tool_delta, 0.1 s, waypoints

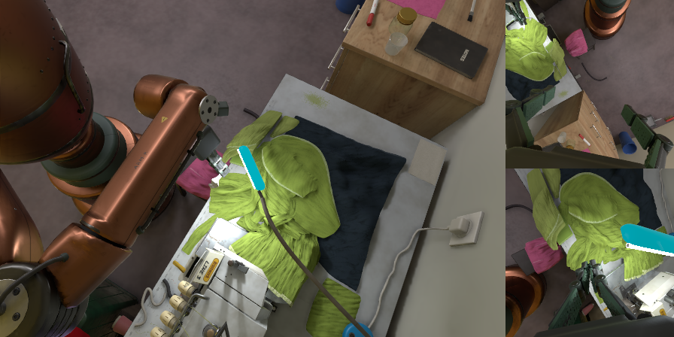R -61 678 241, 32 94 -15, 70 -34 -64, 4. L 0 386 645, 0 100 0, -28 0 96, 138. Camera 1592, 3 94 34, 100 -3 0

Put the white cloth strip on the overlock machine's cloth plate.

R445540510491503504502 L500500500500500500500
